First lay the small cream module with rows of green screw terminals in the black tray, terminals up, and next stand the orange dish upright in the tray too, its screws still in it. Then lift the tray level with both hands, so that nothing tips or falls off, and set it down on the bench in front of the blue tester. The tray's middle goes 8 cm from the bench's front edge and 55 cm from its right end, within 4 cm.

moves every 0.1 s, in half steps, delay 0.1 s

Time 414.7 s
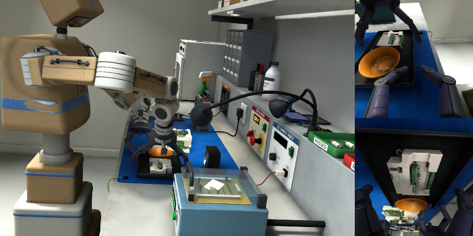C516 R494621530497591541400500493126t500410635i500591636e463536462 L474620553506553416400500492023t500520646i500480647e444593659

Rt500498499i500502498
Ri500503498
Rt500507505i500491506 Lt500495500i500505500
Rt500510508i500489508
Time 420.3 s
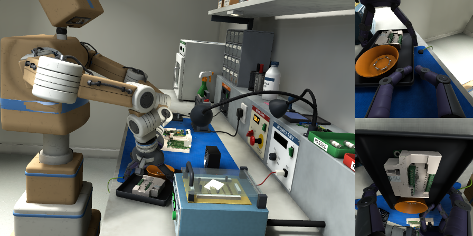C516 R490621491511591539404500528126t500418642i500579643e437539438 L479621520477553418404500527007t500512646i500489646e459565620

Li500491500
Li500493500
Li500495501
Li500497501
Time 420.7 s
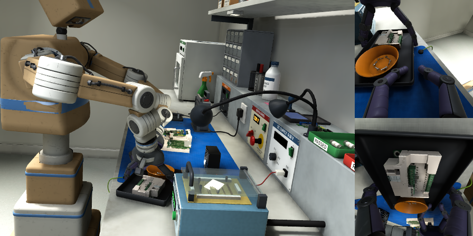C516 R490621491511591539404500528126t500418642i500579643e437539438 L479621520477553418404500527021t500517646i500480646e459565620

Li500499501
Li500500501
hold
L497488503i500501501
L498464507i500501501
L501442518i500503500
L506428538
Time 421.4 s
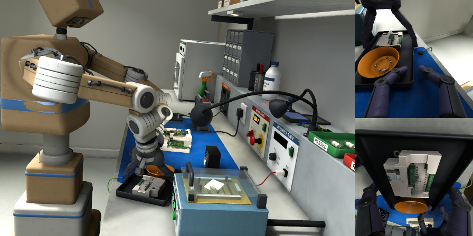C516 R490621491511591539404500528126t500418642i500579643e437539438 L479618520477553418404500527021t500517646i500480647e460564621

R496500499500502500500 L511422553
R490500494500508500500 L513424563e519454561
R482500486500518500500 L513430563i500501500
R474500480500526500500 L510444551
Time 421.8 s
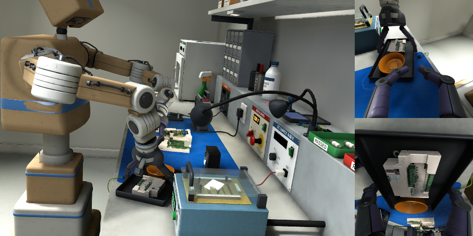C516 R489621491512591539405500530126t500418641i500579643e435539437 L482603530478553418404501527019t500517646i500482647e465556634

R468502474500530500500 L506460536
R467502470498530501500 L501480518
R467502464498524501500
R466502451500514500500
